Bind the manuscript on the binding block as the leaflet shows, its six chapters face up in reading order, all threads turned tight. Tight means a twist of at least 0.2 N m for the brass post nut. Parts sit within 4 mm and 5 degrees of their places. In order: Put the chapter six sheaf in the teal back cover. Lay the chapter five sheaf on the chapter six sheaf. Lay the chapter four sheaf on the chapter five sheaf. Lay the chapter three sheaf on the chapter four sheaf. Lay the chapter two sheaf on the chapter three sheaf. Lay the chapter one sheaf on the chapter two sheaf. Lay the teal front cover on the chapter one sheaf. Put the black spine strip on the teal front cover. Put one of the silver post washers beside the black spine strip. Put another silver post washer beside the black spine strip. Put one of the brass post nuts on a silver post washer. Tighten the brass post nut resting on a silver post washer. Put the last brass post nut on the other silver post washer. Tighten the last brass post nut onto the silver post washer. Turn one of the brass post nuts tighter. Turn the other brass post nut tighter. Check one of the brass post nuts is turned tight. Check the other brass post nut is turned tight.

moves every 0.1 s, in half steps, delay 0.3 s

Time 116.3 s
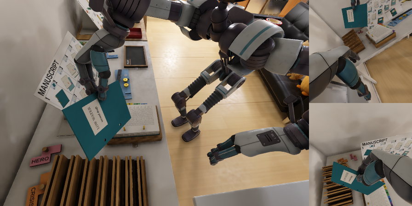C550 R468579323514581444413538533000t522547653i530566654m506567654e459557451 L574615295500600500599500512119t522514652i530370654m506370654e710554322

R532528557484520474500
R526532545482520474500
R518538532482520474500
R514540525482522474500
R513542523482522474500
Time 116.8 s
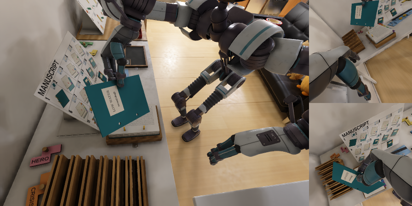C550 R478583341519567428432562540000t522547653i530566654m506567654e453570469 L574615295500600500599500512119t522514652i530370654m506370654e710554322

R513540523482520474500
R513540523482518474500
R513540523482520474500e503572539
R513542523482520476500e507576538
R515540521482520476500t504521492m500496498e508570541
